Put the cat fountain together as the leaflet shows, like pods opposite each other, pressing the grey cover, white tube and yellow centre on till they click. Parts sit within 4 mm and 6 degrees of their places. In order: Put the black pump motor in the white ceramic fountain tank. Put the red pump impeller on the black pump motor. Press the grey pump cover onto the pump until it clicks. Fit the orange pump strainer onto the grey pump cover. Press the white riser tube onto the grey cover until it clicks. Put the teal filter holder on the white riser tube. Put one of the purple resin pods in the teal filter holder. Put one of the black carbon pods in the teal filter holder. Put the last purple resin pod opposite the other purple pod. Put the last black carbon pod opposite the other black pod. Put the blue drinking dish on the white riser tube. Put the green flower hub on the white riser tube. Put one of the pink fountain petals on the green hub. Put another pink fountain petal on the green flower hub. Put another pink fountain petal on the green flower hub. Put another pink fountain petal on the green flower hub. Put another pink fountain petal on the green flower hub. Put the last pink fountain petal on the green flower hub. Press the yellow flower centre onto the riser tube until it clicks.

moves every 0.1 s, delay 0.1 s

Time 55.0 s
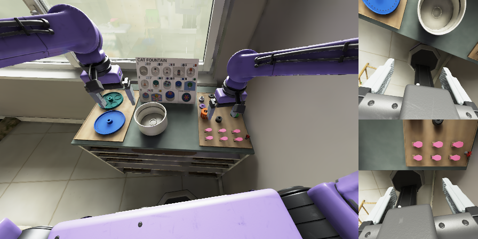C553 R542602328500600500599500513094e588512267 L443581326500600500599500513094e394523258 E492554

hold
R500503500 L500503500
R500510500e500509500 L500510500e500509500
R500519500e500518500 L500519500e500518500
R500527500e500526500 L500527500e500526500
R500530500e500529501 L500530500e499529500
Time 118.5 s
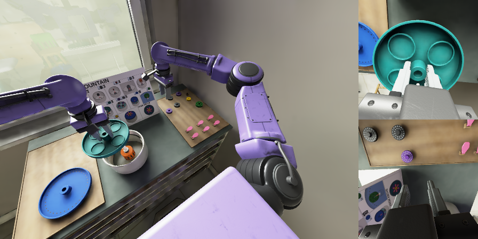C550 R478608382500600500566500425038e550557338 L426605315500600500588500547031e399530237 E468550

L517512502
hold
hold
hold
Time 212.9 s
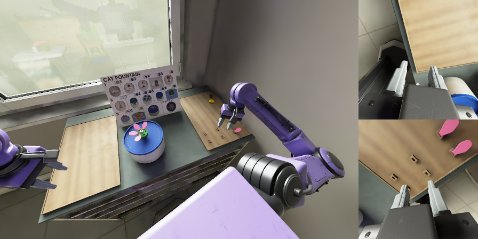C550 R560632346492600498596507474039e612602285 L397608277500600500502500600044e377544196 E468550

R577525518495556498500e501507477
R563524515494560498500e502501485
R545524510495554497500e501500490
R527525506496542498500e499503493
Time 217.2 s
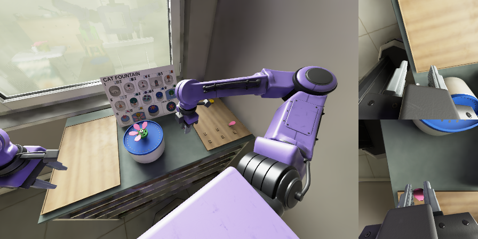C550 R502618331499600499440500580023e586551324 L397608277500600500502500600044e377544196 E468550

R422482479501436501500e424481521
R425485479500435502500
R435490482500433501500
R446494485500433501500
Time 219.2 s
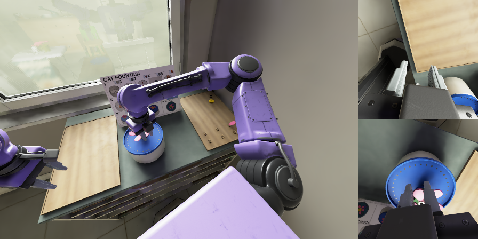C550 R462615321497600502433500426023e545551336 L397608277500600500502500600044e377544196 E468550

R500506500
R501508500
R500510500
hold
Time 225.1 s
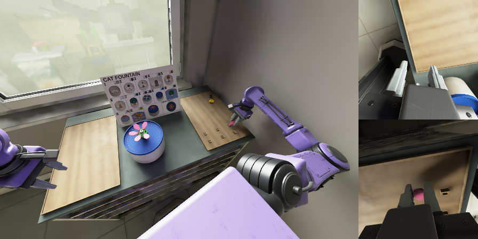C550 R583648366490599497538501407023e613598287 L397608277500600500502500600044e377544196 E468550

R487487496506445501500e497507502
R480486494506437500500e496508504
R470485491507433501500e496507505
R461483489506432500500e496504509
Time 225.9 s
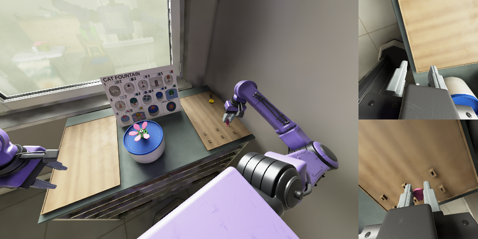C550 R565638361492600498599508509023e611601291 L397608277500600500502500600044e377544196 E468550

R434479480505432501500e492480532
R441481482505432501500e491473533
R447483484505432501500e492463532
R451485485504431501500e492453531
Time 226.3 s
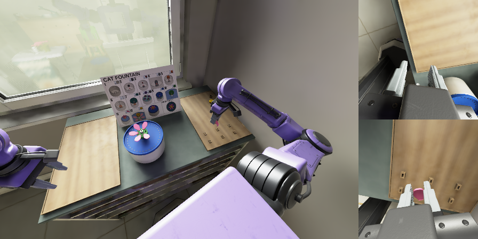C550 R544631355493600498565506575023e609595301 L397609277500600500502500600044e377544196 E468550

R451485485504431501500
R450485485504431501500
R450485486504431501500
R450485486504431501500
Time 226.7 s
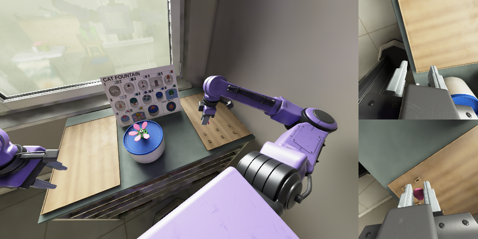C550 R528626350495600498495502600023e605578312 L397608277500600500502500600044e377544196 E468550

R450485486504431501500
R450485486503431501500
R450485486503431501500
R448485485503431501500
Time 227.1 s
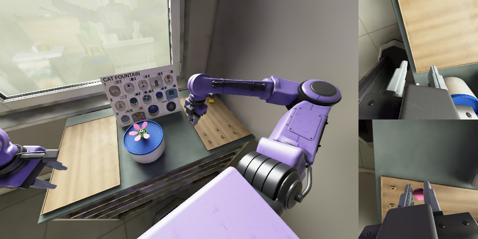C550 R513621346497600499427498568023e594559320 L397608277500600500502500600044e377544196 E468550

R441483483503431501500
R434482481502431501500e441475523
R431482480502431500500e437482522
R433484481501431500500
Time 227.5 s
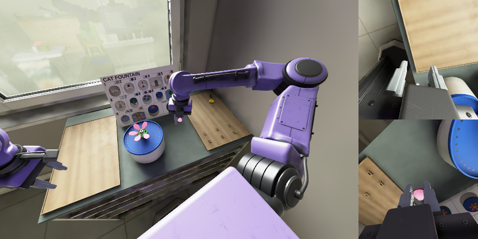C550 R495616341498600500400498498023e578548327 L397608277500600500502500600044e377544196 E468550

R440487482501431501500
R447490484500431501500
R456494487501431501500
R464498489500431501500e466515511
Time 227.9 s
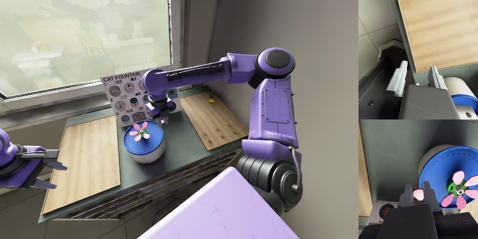C550 R476612335500600500429500429023e560545333 L397608277500600500502500600044e378544196 E468550

R473502492500433500500e474524512
R481505495500437500500e482528512
R489506497500449500500e489524509
R494505499500463500500e494517506
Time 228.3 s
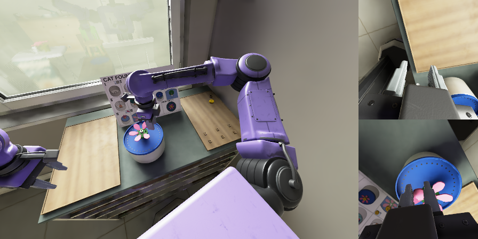C550 R466612332500600500496500400023e550551336 L397608277500600500502500600044e378544196 E468550

R498504499500479500500
R499502500
hold
hold
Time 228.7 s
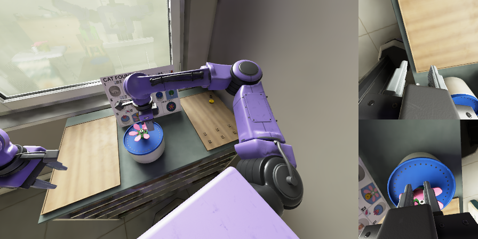C550 R465613332500600500528500404023e548556338 L397608277500600500502500600044e377544196 E468550

hold
R500502500500499500500
R500505499
R500508499
R500510499
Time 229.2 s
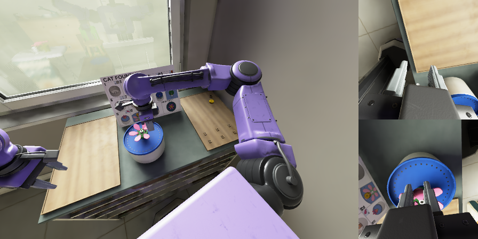C550 R464614332500600500530500405023e548556338 L397609277500600500502500600044e377544196 E468550

R500511500
R500511500
R500508500
R500505500
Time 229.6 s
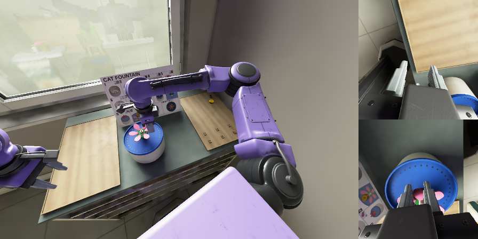C550 R464617332500600500530500405023e548557338 L397608277500600500502500600044e377544196 E468550

hold
hold
hold
R500500500500500500510
R500500500500500500507
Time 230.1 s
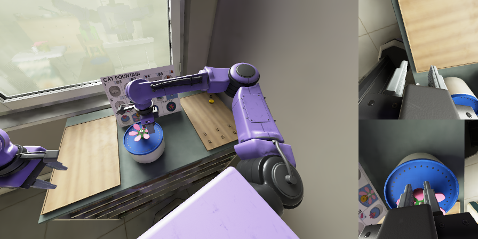C550 R464619332500600500530500405023e548558339 L397608277500600500502500600044e377544196 E468550

hold
hold
R501495500
R501487500
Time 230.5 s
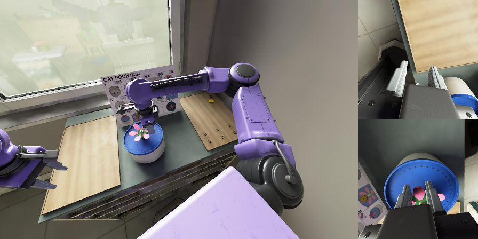C550 R464619332500600500530500405030e548558339 L397609277500600500502500600044e377544196 E468550

R504481504500505500503
R511479511500515500500
R524484523500524500503
R540493537500528500500e539501496
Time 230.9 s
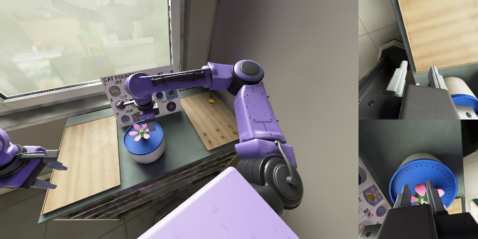C550 R466613334500600500522500402036e549555338 L397609277500600500502500600044e378544196 E468550

R552502548500527500500
R559510554500524500500
R561514557500522500505
R562516557500522500500
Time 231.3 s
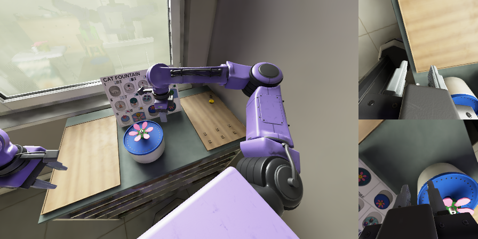C550 R482614348499600500493500400041e563556336 L397608277500600500502500600044e377544196 E468550

R562518557500523499500
R562519557501525499500e537520488
R562519557501526499505
R563519558501527499500
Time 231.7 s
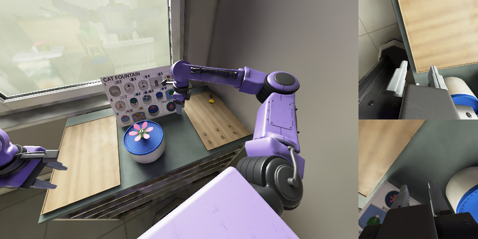C550 R502619367499600500467500406046e577562333 L397608277500600500502500600044e377544196 E468550

R563519558500527499503
R562519558500527500500
R562520557500526500500
R562520557501524499500
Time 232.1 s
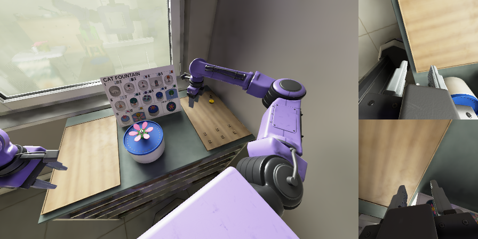C550 R521625385499600499441499420049e584566330 L397608277500600500502500600044e377544196 E468550

R562521557501523499505
R561522557501522499500e489510507
R559526556501524500503
R557532554501527500500
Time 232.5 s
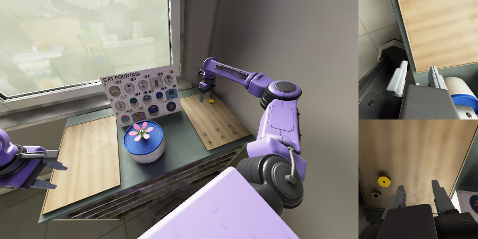C550 R541632403500600499422499438057e583568331 L397608277500600500502500600044e377544196 E468550

R548537546501528499503
R535541534502528499500
R521539521502523499500
R510533511
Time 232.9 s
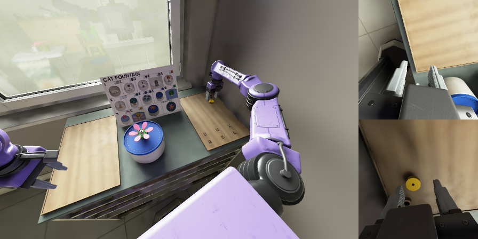C550 R556644417500600499407499464060e573574336 L397608277500600500502500600044e377544196 E468550

R503523505
hold
R499506500
hold
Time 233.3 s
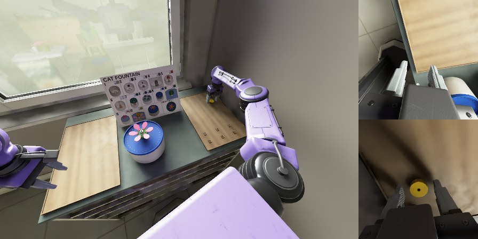C550 R558651419500600500404500472060e568578337 L397608277500600500502500600044e377544196 E468550

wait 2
R499500500500500500460
R499500500500500500460
R500500500500500500460
R500500500
hold
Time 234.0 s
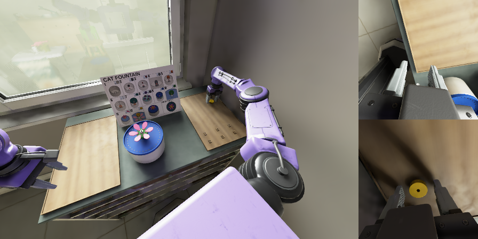C550 R558651419500600500404500472060e569578337 L397608277500600500502500600044e377544196 E468550

hold
R500500500500500500460
R500500500500500500490
R500498500500500500490
R498493499500500500490
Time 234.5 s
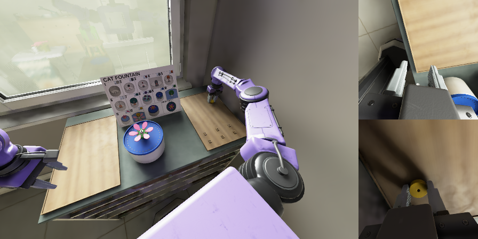C550 R558651419500600500404500472035e569578337 L397608277500600500502500600044e377544196 E468550

R495486496
R484479485
R472475473
R459471460e535482485
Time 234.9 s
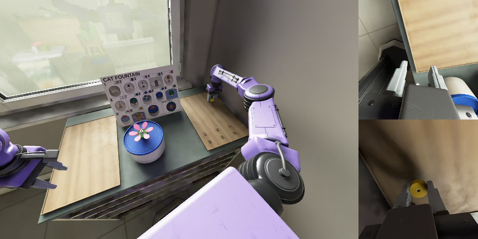C550 R555647416500600501404500472035e571576336 L397609277500600500502500600044e377544196 E468550

R449470451e532484483
R443470446e525488486
R441471444e517488489
R441473443e509491494
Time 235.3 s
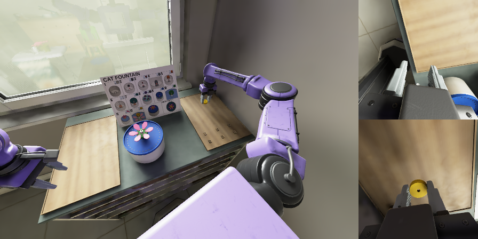C550 R539638402500600501404500472035e582570331 L397608277500600500502500600044e377544196 E468550

R440473443
R440473443
R440473443
R440474442
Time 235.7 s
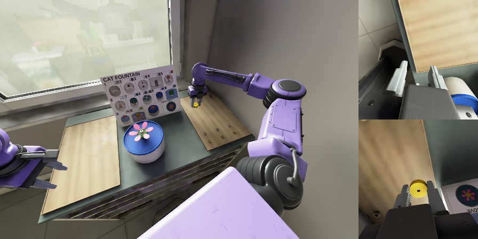C550 R520629384500600501404500472035e584567330 L397608277500600500502500600044e377544196 E468550

R440474442
R439474443e474480509
R440473443e469478509
R440473443e463476509
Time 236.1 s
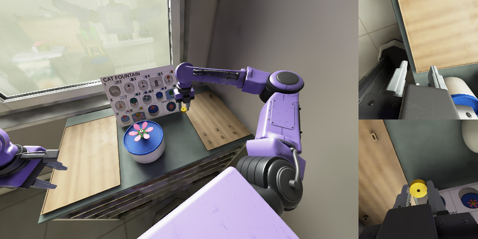C550 R501621366500600501404500472035e579561331 L397608277500600500502500600044e377544196 E468550

R440474443e458473507
R439474443e453472505
R439475442e449471502
R439477442e445472499
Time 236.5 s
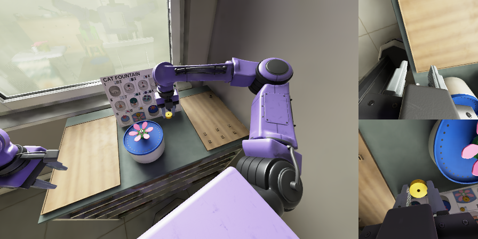C550 R482612348500600501404501472035e566552334 L397608277500600500502500600044e377544196 E468550

R439480442e443475496
R443489446e444481495
R450498452
R463508465
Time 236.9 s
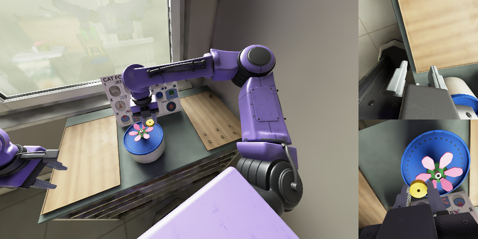C550 R463607331501600501404501472035e548544333 L397608277500600500502500600044e377544196 E468550

R477514478
R488512489
hold
hold
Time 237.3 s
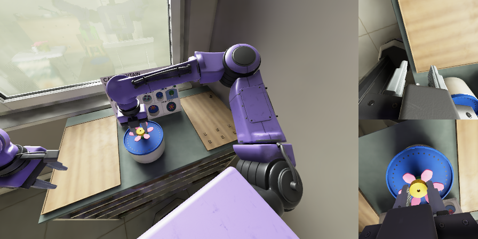C550 R455611323500600500404500472035e538543332 L397609277500600500502500600044e377544196 E468550

hold
hold
R499501504
R498503508
R498505512
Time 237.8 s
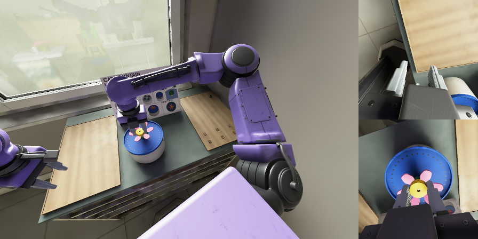C550 R455611324500600500404500472035e538543333 L397609277500600500502500600044e377544196 E468550

R497506513
R497507511
R497507509
R499506505
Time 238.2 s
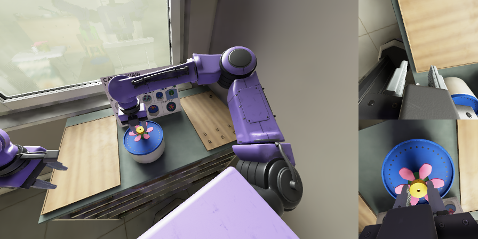C550 R454613327500600500404500472035e537545333 L397609277500600500502500600044e377544196 E468550

R499504503
R500504501
R500505500
R500507500
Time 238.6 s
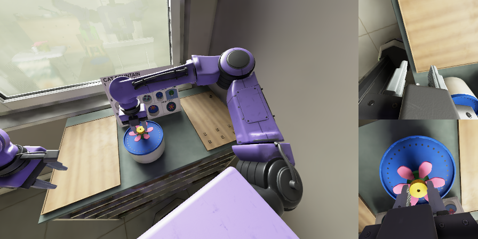C550 R454614328500600500404500472035e536546333 L397609277500600500502500600044e377544196 E468550

R500507500
hold
hold
hold
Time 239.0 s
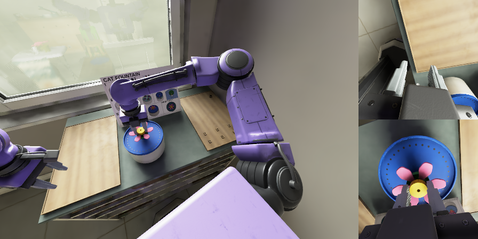C550 R454616329500600500404500472035e536546334 L397609277500600500502500600044e377544196 E468550

hold
R500505500
R500507500
R500509500
R500511500
R500512501
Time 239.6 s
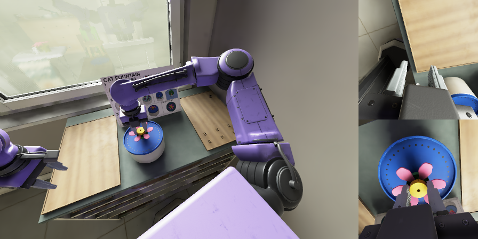C550 R453616329500600501404500472035e536546334 L397609277500600500502500600044e377544196 E468550

R500510501e499508503
R500507501
R500503501
R500500501
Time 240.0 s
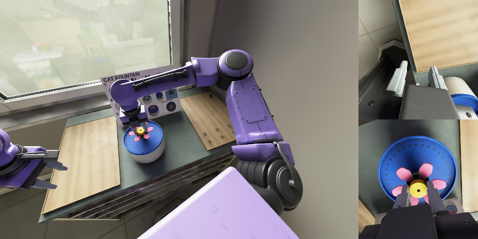C550 R453616329500600501404500472035e536547335 L397609277500600500502500600044e377544196 E468550

R500497500
R500496500
hold
R500500500
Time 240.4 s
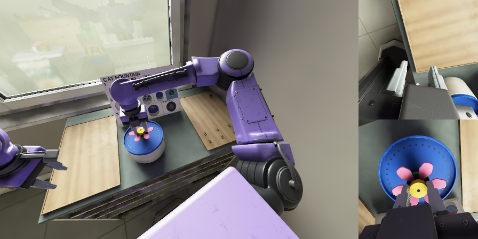C550 R454616328500600500404500472035e536547334 L397608277500600500502500600044e377544196 E468550

R500503500
hold
hold
R500502500
hold
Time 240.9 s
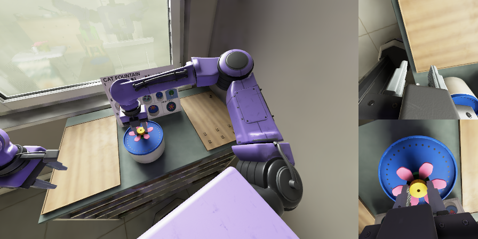C550 R454616329500600500404500472035e536547334 L397608277500600500502500600044e377544196 E468550

hold
R500502500500500500511
hold
hold
hold
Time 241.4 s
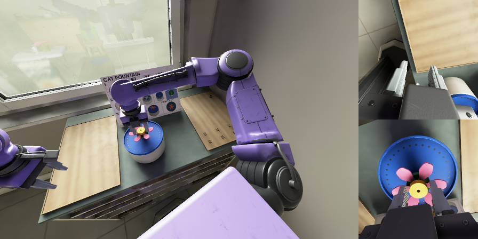C550 R454616328500600500404500472046e536547334 L397609277500600500502500600044e377544196 E468550

R500496500
R500489500
R506481499500500500504
R517474496
R534470492500500500503
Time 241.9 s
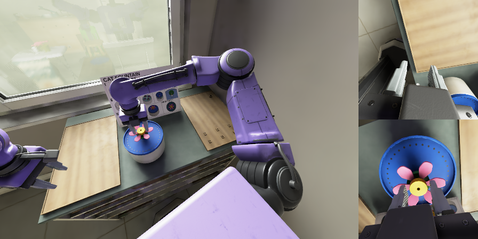C550 R454614328500600500404500472050e537546333 L397609277500600500502500600044e377544196 E468550

R552467489e553488495
R564469487500500500504
R570472486
R562481487499500499503
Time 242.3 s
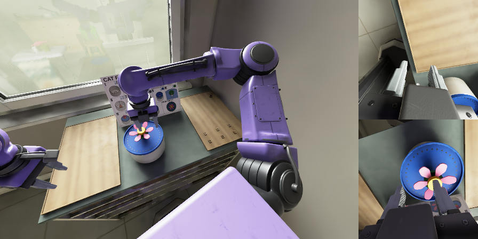C550 R467604326499600501404500472057e551541332 L397608277500600500502500600044e378544196 E468550

R547491490
R529499493
hold
hold
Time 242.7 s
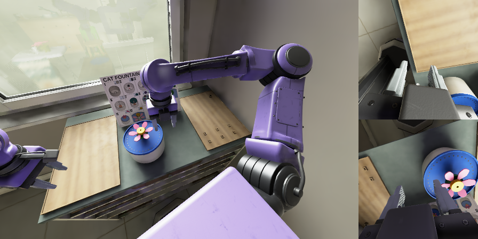C550 R484599322499600500404499473060e568542329 L397608277500600500502500600044e377544196 E468550

hold
hold
hold
hold
